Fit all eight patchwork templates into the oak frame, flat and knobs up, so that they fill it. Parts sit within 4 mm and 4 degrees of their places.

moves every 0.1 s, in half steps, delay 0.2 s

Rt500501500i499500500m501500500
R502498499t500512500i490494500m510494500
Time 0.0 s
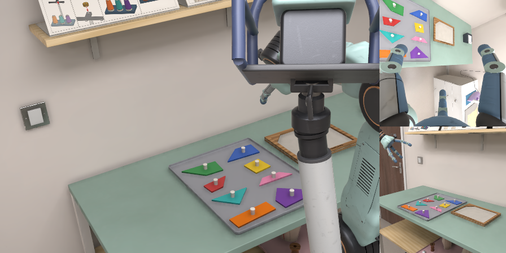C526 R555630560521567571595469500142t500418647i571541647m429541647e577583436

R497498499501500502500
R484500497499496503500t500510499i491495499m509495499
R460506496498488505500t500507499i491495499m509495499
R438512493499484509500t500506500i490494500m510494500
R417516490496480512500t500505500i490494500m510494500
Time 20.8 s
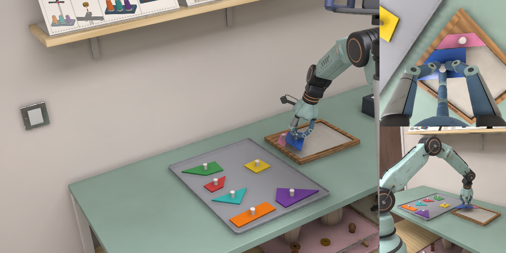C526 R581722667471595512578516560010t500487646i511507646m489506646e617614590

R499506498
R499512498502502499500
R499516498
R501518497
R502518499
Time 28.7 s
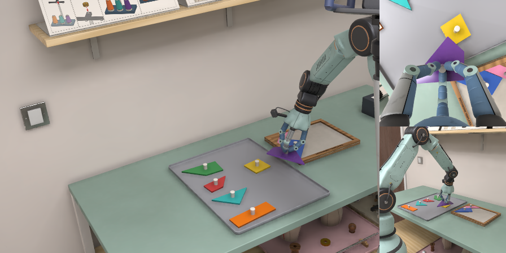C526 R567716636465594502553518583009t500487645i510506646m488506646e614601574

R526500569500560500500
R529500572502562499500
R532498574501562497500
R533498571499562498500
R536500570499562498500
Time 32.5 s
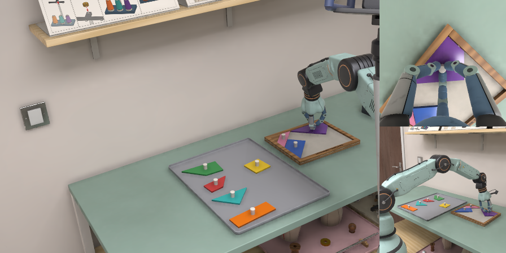C526 R605730701514595529561515422009t500487645i511506646m488506646e615639604

R500500500t500510495i488491492m513493492
R500498500t500503499i496497498m505498498
Rt500499500i501501500m499501500
R500496500t500497500i502502500m497501500
R500490500t500495500i504502500m496502500
R498484501t500483500i516509500m485508500
R496476500t500486500i514508500m487508500
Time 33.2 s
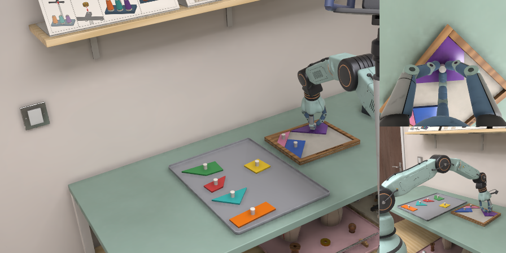C526 R606730701514595529561515422015t500484646i513507646m486508646e615638604

R489468498500498500500t500491500i510506500
R470466494500494500500
R447468490501488502500
R424474484503484503500
R404482478505480507500
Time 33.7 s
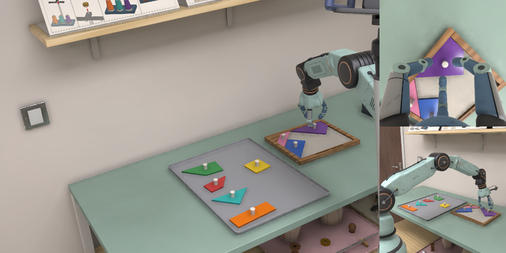C526 R599721700512595530564516425046t500469646i527516646m473516646e613634602

R394492473506476511500
R390498468507472512500
R392500463505474513500
R392500461505474513500
R395502458503474509500
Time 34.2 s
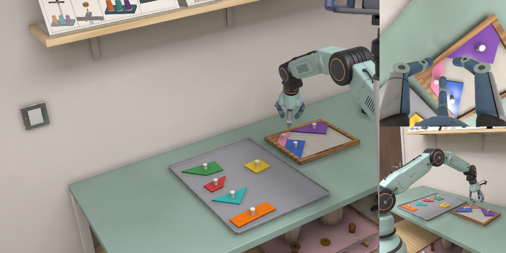C526 R573719694498593536577524440046t500469646i527516646m472516646e604629595

R393500454503474508500
R396500449501476504500
R396500445503476501500
R397500440501476497500
R401500439500478494500
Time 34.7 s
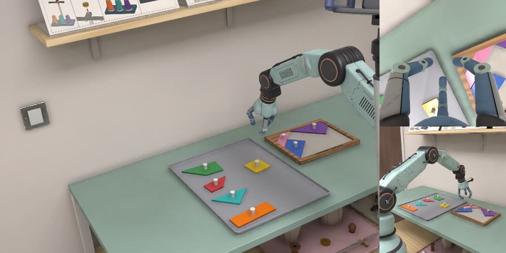C526 R541719680483592536588531463046t500469646i527516646m472516646e594627589

R401502434501478491500
R402502432502478489500
R405506427502478489500
R408510425503478490500
R415514425504478492500
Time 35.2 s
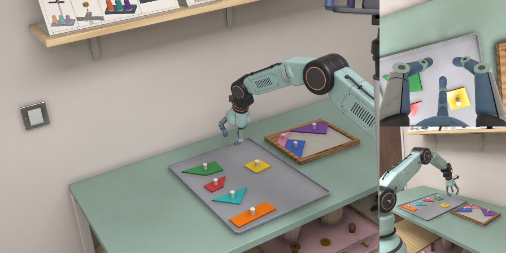C526 R516719664484593534595524480046t500469646i527516646m472516646e581632582

R424514428502480495500
R439514439501484497500
R455514455502488499500
R472510472500492500500
R486508486
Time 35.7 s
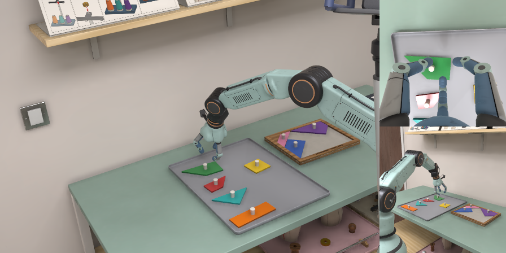C526 R496723645483593534598518498046t500469646i527516646m472516646e571636574

hold
hold
hold
hold
hold
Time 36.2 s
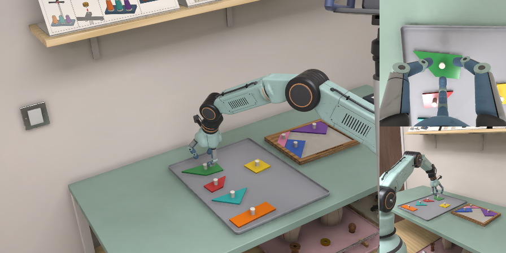C526 R493724642482593533598518501046t500469646i527516646m472516646e570636574

hold
R503500501
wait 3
R497508499500498500500t500504500i496498500m503498500
R495518498
R495526498i496498500m503498500
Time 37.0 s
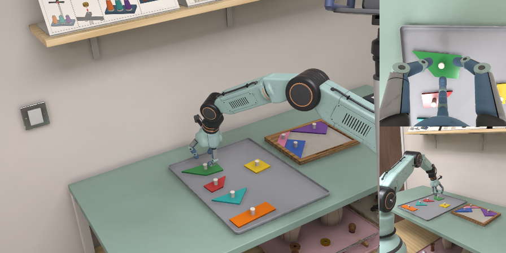C526 R493724642482593533598518501046t500469646i527516646m473516646e570636574

R497528497t500504500i496498500m503498500
R499524498501498502500i496498500m503498500
R500518500t500504500i496498500m503498500
R500510500500500500500t500504500i496498500m503498500
R500506500i496497500m503498500
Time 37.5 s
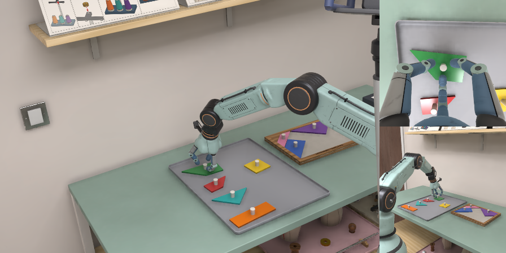C526 R492731642481593533598519502032t500476646i520512646m478513646e569639574

Rt500504500i496497500m503498500
Rt500504500i496497500m503498500
Ri496498500m503498500
Rt500504500i496498500m503498500
Rt500504501i496498500m499501501
